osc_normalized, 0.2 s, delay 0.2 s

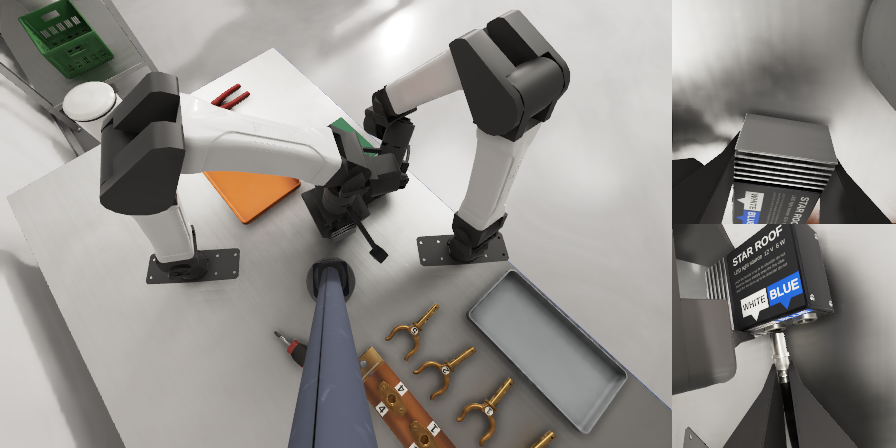R 179 -76 21, -62 29 -73, 77 36 -52, 9. L 116 -31 22, 16 9 -98, -40 92 2, 60. Camera -104 -4 619, 36 -2 -93, -7 -100 0

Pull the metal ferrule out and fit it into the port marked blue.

[0.073, -0.001, 0.005, 0.014, 0.013, -0.010, 1.00, 0.000, 0.000, 0.000, 0.000, 0.000, 0.000, -0.33]
